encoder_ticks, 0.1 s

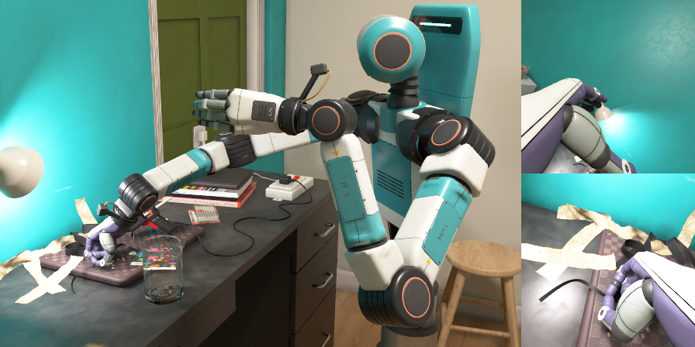R joints 78 29 -82 60 44 -69 108, 740 -227 22, 21 27 -94, 50 -86 -14, 0, tips 17 41 103, 20 51 101, 7 33 78, -8 29 71, -16 30 61. L joints 49 28 -4 132 60 -68 84, 494 78 461, 18 -97 -15, -97 -14 -22, 93, tips 15 10 122, 21 -103 119, 4 -105 123, -13 -106 119, -28 -101 98. Torso joints 320. Camera 792 1133 644, -31 -91 -28, -95 33 0
2934,2373,1114,2734,2549,1267,3273,0,17,41,103,20,51,101,7,33,78,-8,29,71,-16,30,61,2605,2367,2008,3549,2729,1272,2998,93,15,10,122,21,-103,119,4,-105,123,-13,-106,119,-28,-101,98,320

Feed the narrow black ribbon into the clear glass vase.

2945,2380,1121,2752,2554,1247,3269,0,18,49,98,22,43,96,7,32,74,-8,28,67,-16,30,59,2605,2367,2008,3549,2728,1272,2999,93,15,10,122,21,-103,119,4,-105,123,-13,-106,119,-28,-101,98,320
